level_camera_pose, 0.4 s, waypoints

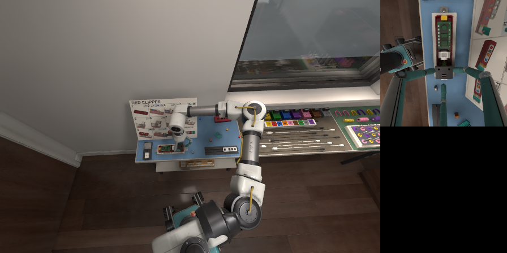R -59 947 390, 3 100 -1, 46 0 89, 50, tips 0 -32 199, 30 17 200, -25 14 199. Base. Head -22 60. Camera 1010, 0 87 49, 100 0 0
R485737347503600499546500589050t500500500i500500500m500500500 B500500500 E500500

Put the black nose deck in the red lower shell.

R485738348503600499545499589033t500506499i493494499m503499500
